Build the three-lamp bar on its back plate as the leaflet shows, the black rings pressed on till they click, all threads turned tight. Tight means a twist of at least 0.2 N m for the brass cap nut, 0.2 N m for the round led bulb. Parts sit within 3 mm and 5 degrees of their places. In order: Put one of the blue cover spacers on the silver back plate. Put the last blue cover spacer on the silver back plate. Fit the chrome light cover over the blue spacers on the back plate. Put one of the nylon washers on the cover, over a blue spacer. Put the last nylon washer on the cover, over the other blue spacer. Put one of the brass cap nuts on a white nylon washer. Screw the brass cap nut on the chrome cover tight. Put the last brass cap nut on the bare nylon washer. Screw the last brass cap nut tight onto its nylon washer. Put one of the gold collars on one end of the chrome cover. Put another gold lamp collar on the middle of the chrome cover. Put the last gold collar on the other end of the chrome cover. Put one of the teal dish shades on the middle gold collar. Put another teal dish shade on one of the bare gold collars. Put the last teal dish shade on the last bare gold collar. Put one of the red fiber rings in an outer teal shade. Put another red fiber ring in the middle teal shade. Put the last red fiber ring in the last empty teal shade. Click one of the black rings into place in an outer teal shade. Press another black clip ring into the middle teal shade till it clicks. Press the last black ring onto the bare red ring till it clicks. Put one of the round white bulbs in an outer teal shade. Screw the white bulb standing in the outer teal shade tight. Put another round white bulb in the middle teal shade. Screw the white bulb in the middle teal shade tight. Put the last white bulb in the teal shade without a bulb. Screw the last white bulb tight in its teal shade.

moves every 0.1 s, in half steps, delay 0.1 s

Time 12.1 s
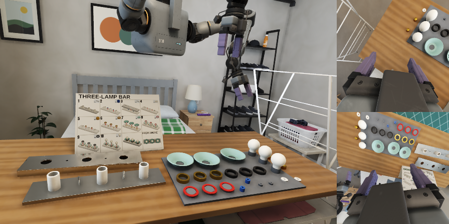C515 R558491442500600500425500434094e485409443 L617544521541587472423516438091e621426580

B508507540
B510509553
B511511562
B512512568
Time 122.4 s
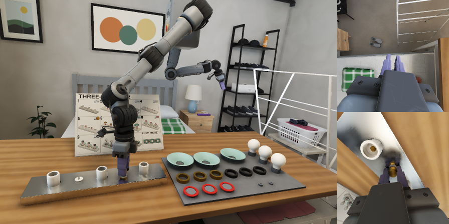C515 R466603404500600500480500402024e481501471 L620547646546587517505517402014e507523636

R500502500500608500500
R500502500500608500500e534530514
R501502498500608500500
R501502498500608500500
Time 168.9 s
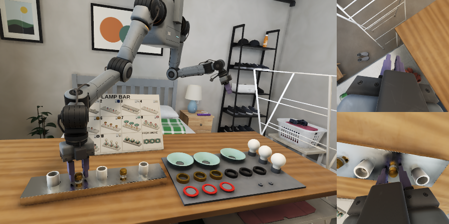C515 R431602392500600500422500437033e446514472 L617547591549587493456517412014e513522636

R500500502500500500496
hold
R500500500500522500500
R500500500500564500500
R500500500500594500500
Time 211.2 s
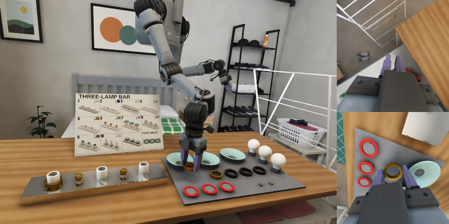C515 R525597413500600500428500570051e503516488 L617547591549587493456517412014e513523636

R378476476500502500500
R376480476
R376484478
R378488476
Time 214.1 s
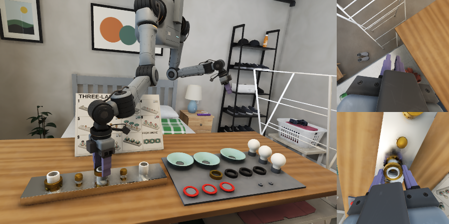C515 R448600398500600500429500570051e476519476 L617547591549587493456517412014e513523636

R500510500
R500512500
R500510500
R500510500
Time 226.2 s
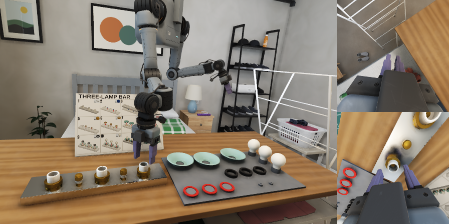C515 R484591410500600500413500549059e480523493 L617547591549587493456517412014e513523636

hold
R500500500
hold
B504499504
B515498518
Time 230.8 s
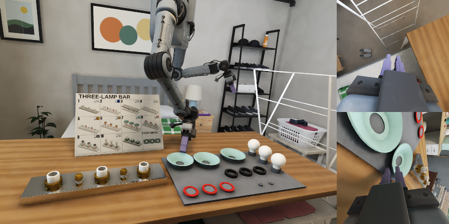C515 R525604454482570430482428433016e490506442 L629547602549587501471517406014e519522631

hold
R501502498
hold
hold
R500500500500500500484
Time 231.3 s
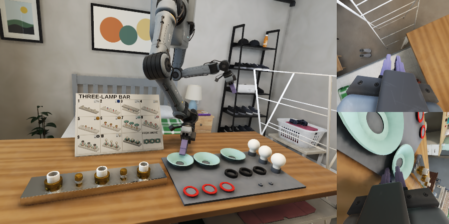C515 R524606452482570430482428433016e489507442 L629547602549587501471517406014e519522631

hold
hold
hold
hold
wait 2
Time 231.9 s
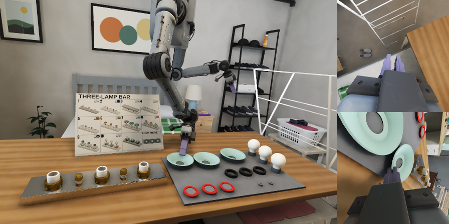C515 R524606451482569430482428433004e489506442 L629547602549587500471517406014e519522631

hold
R499494502
R499482502
R496466493
R491456479
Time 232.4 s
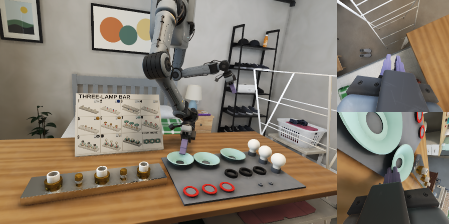C515 R524604452482570431482428432004e489506441 L629547602549587501471517406014e519522631

R476456458
R455460431
R437464414
R428466409
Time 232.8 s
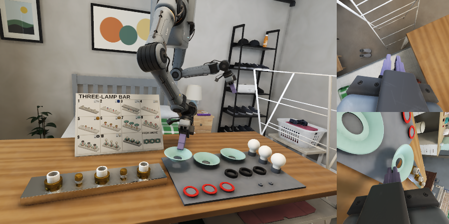C515 R519595443482570431482428432004e483497433 L629547602549587501471517406014e519522630

R420470413
R410474419
R401480429
R395486438
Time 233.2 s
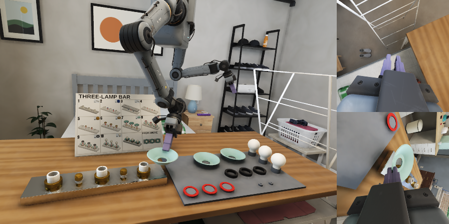C515 R501589424482570431482428432004e469481425 L629547602549587500471517406014e519522630

R390490449
R385492460
R381494471
R381496479
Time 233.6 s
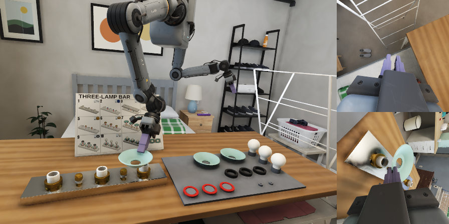C515 R477586412482570431482428432004e461468423 L629547602549587500471517406014e519522630

R395500489
R416504495
R446514501
R477522502
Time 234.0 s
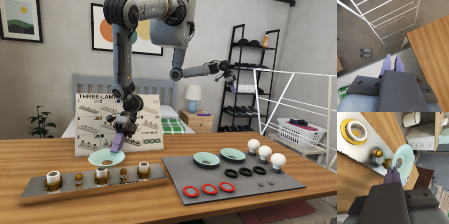C515 R456586409482570431482428433004e458464423 L629547602549587500471517406014e519522630

R495522503
R502510501
hold
hold
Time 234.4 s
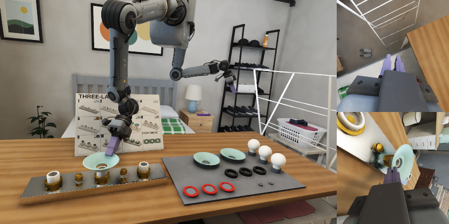C515 R451590410482570430482428433004e456468425 L629547602549587501471517406014e519522631

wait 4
R498500499
hold
hold
hold
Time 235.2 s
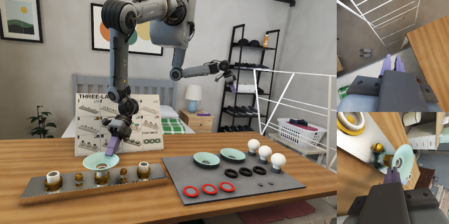C515 R451590410482570431482428433004e456468425 L629547602549587501471517406014e519522631

R500502500
R499506502
R501510502
R502510501
R500510500
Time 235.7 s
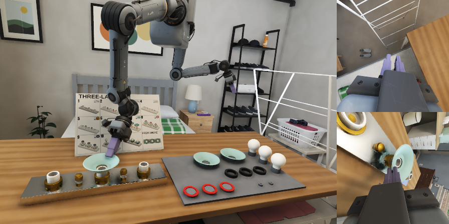C515 R451592410482570431482428433004e456469426 L629547602549587501471517406014e519522631

R500512500
R499512502
R500510500
R500510500
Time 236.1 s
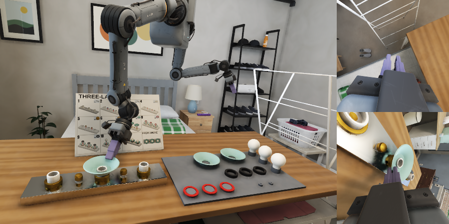C515 R451594410482570430482428433004e455471427 L629547602549587501471517406014e519522631

R500512500
R500512500
R500510500
R500508500
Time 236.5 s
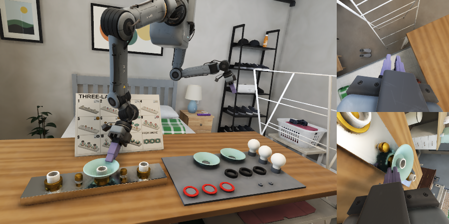C515 R451597410482570430482428433004e454473429 L629547602549587501471517406014e519522631

hold
hold
R500502500502498501513
hold
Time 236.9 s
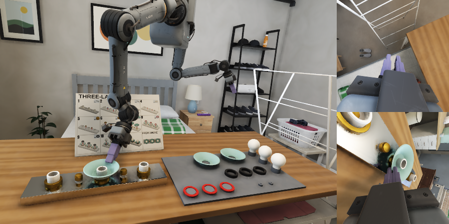C515 R451597410482569430483428433004e454474429 L629547602549587501471517406014e519522631

hold
hold
R500500500
hold
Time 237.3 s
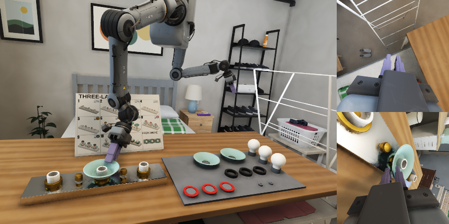C515 R451597410482570430483428432017e454474429 L629547602549587501471517406014e519522631

R499498502
R502490509
R504482516
R506474522
R511468526
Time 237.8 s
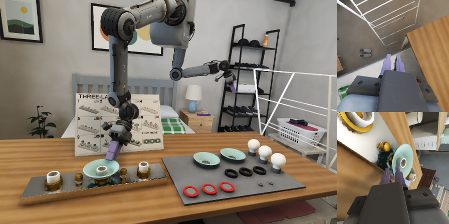C515 R452595412482570431483428432017e454473429 L629547602549587501471517406014e519522631

R532472513500490500500
R558482500500480500500
R589490494498468499500
R611494498500460500500
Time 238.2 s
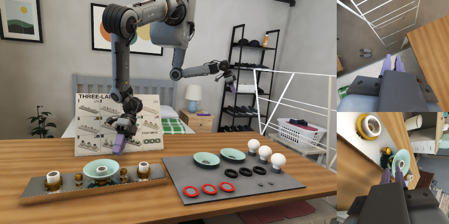C515 R459590415487570430488429431017e457471426 L629547602549587501471517406014e519522631

R623498505500454500500
R627500513498450499500
R624504530500448500500
R621508542500446500500
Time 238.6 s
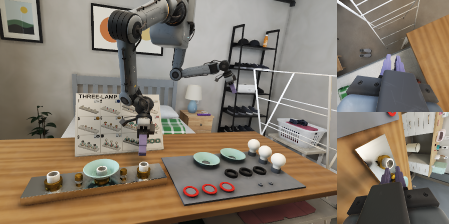C515 R481589415508570429509429431017e461476426 L629547602549587501471517406014e519522631

R616512553501446498500
R609514564501448498500e521532508
R601514576500448500500
R595512585500448500500
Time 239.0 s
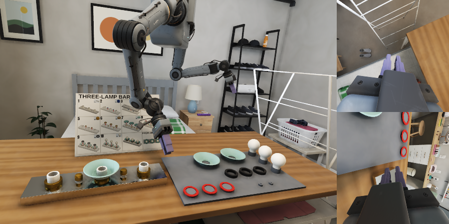C515 R511591427538570440538429441017e465483428 L629547602549587501471517406014e519523631

R584514594500450500500
R576514594501456498500
R557516580502464499500
R538520558502474501500
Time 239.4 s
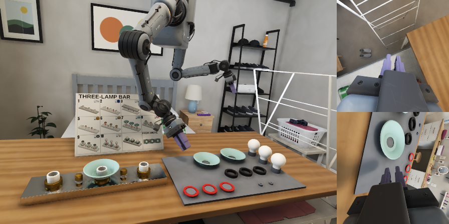C515 R528593444556570455555428457017e469490432 L629547602549587501471517406014e519523631

R519524530500486500500
R505526512
R499516502
hold
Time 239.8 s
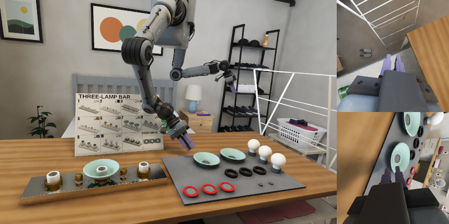C515 R535598455562570465561428466017e470495435 L629547602549587501471517406014e519523631

hold
hold
hold
R505508495
R513516491
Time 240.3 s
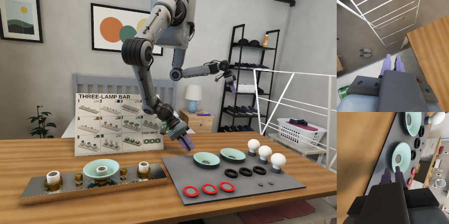C515 R535599455562570465561428466017e470495435 L629547602549587501471517406014e519523630

R522524487
R525528486e522512504
R522524487e520508503
R515516490
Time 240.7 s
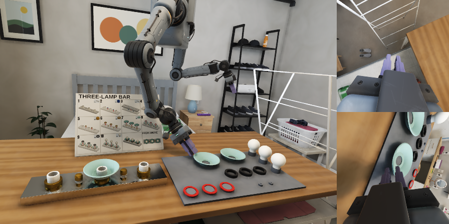C515 R539604452563570465561428466017e473497436 L629547602549587501471517406014e519523631

R505508497
R501502498
hold
hold
R500500500500500500484
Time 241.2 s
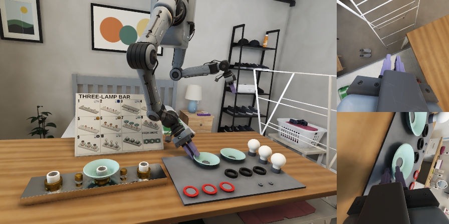C515 R541606451562570465561428466017e475498437 L629547602549587501471517406014e519522631

hold
hold
hold
hold
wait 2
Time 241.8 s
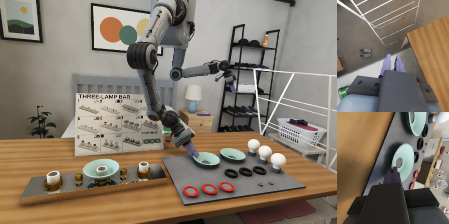C515 R541606451563570465561428466004e475498437 L629547602549587501471517406014e519522631

hold
R499494502
R499480502
R496466491500502500500
R489460478500504500500
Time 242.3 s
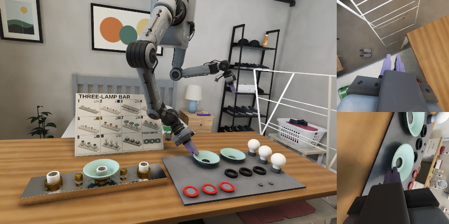C515 R541603451562570465561428466004e474497436 L629547602549587501471517406014e519522631

R476464454500508500500
R459476424500514500500
R442484403500520500500
R429486397500522500500
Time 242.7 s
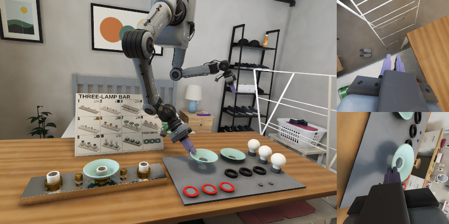C515 R534597438559570460558429461004e472488429 L629547602549587500471517406014e519522631

R421486397500524500500
R416484400498526499500
R409484408498526499500
R403486415500526500500
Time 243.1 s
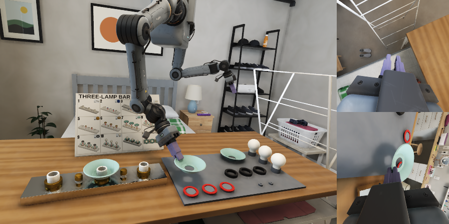C515 R516594416550570449549428451004e468478424 L629547602549587500471517406014e519522630

R395486421500528500500e496468486
R391486428500528500500
R386484439500528500500
R379484450500528500500
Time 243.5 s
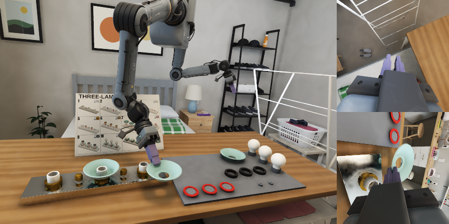C515 R496591401541570441539429442004e467470421 L629547602549587500471517406014e519523630

R376484461498528499500
R373486471498528501500
R372488483499528502500
R370490491500528500500
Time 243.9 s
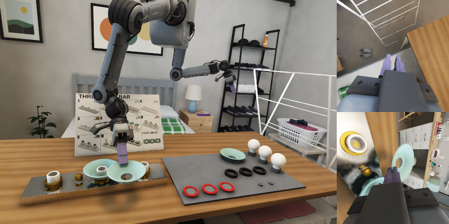C515 R469587392527570434526428435004e463467421 L629547602549587500471517406014e519523630

R369494501500526500500
R371494510499526502500
R372496518499526502500
R375498523500524500500
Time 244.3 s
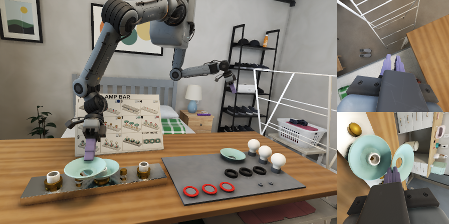C515 R437586392511570429511429431004e456468425 L629547602549587500471517406014e519523630

R387502527500520500500e469522531
R412506525500516500500
R448514517500510500500
R475522508499504502500
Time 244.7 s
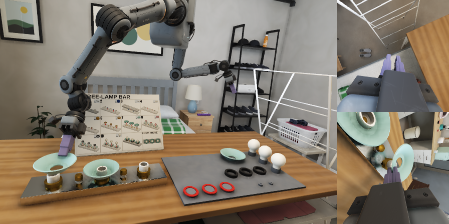C515 R414587398502570429501429430004e449472432 L629547602549587500471517406014e519523630

R494522500
R502512501
hold
hold
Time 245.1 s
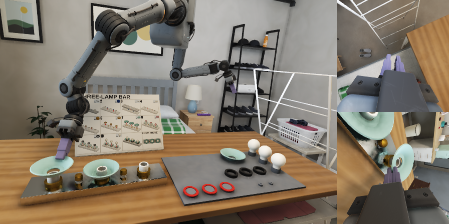C515 R413590398501570429501429430004e447475435 L629547602549587501471517406014e519523630

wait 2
R500502500
R499506498
R499510498
R498510499
